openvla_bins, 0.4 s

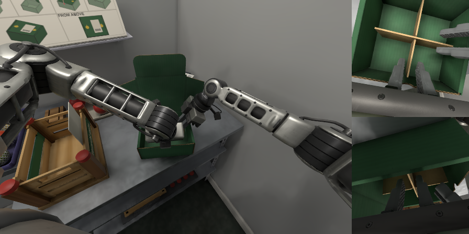R 12 37 545, -56 62 56, 10 72 -69, 22. L -38 80 497, -4 32 95, 99 -8 7, 22. Base. Head 13 46. Camera 497, 0 -70 -72

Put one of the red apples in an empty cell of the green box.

149 102 110 125 157 149 52 112 83 86 117 152 134 52 128 128 128 128 128
